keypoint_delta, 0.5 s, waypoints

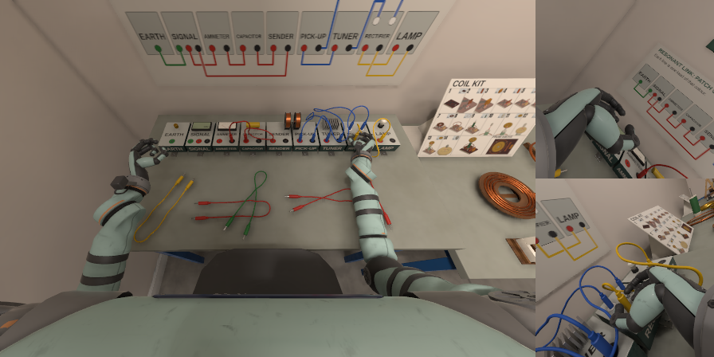R 339 510 493, -28 21 94, 96 0 28, 11, tips 15 23 91, 14 56 92, 5 37 60. L -291 377 329, 65 0 76, 76 0 -65, 11, tips 15 -23 90, 14 -57 91, 5 -37 62. Base. Head 0 55. Camera 576, 0 87 50, 100 0 0

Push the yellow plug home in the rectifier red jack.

R500499502504501501495501498t500502499i500498500m500500501 L500500500503501497496500503t500500500i499499500m500500499 B500500500 E500499
